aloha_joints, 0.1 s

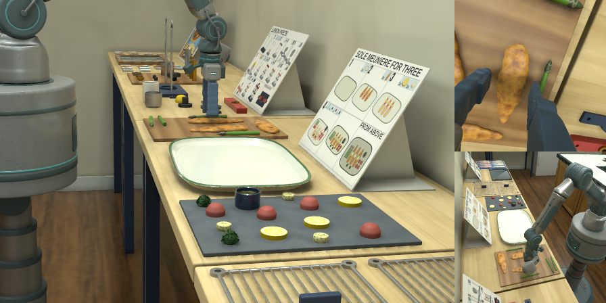R joints -14 46 100 8 32 13, 579 153 46, 1 7 -100, 10 99 8, 64. Torso joints 261. Base. Camera 33 -1804 430, 29 93 -25, 96 -29 3
[-0.240, 0.811, 1.752, 0.135, 0.554, 0.225, 0.71, 0.261, 0.000, 0.000, 0.000]

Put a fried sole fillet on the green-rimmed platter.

[-0.237, 0.813, 1.752, 0.136, 0.553, 0.217, 0.71, 0.261, 0.000, 0.000, 0.000]
